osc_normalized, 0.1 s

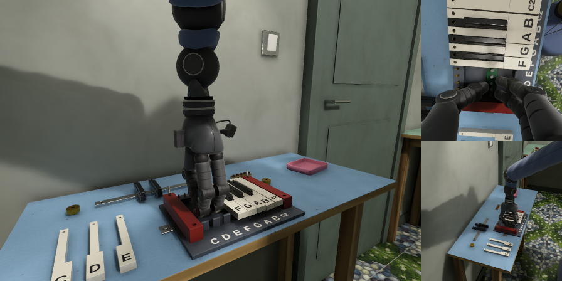R 492 -631 837, 0 0 -100, -17 99 0, 12, tips 0 -18 176, 15 17 178, -15 17 178. Base. Camera 608 -241 1047, -33 -92 -20, -94 34 -1

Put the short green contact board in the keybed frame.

[-0.002, 0.002, 0.019, 0.000, 0.000, 0.000, 0.78, 0.000, 0.000, 0.000, 0.000, 0.000, 0.000, 0.000, 0.000, 0.000, 0.000, 0.000, 0.000]
